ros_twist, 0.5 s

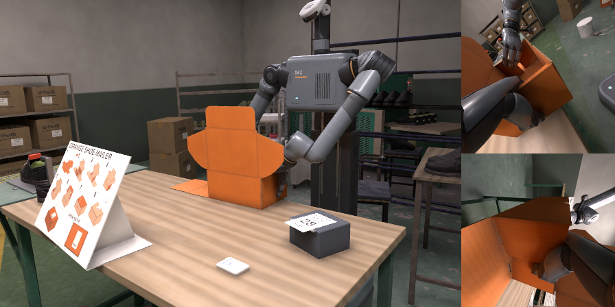R 546 -175 850, 80 6 -59, -8 100 -1, 0, tips 17 39 123, 24 54 124, 6 51 124, -13 49 120. L 511 55 817, 0 0 -100, -2 100 0, 4, tips 17 -38 123, 25 -58 124, 6 -59 124, -14 -59 120. Base. Camera 1584 755 1239, -75 -63 -21, -64 77 -4

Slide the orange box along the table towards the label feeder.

right_twist: {linear: {x: -0.035, y: 0.197, z: 0.003}, angular: {x: -0.01, y: 0.00, z: -0.28}}
right_gripper: {position: 0.000}
right_thumb: {thumb_x: 0.000, thumb_y: 0.000, thumb_z: 0.000}
right_index: {index_x: 0.000, index_y: 0.000, index_z: 0.000}
right_middle: {middle_x: 0.000, middle_y: 0.000, middle_z: 0.000}
right_ring: {ring_x: 0.000, ring_y: 0.000, ring_z: 0.000}
left_twist: {linear: {x: 0.028, y: 0.200, z: 0.000}, angular: {x: -0.01, y: -0.01, z: -0.27}}
left_gripper: {position: 0.000}
left_thumb: {thumb_x: 0.000, thumb_y: 0.000, thumb_z: 0.000}
left_index: {index_x: 0.000, index_y: 0.000, index_z: 0.000}
left_middle: {middle_x: 0.000, middle_y: 0.000, middle_z: 0.000}
left_ring: {ring_x: 0.000, ring_y: 0.000, ring_z: 0.000}
cmd_vel: {linear: {x: 0.000, y: 0.000}, angular: {z: 0.002}}
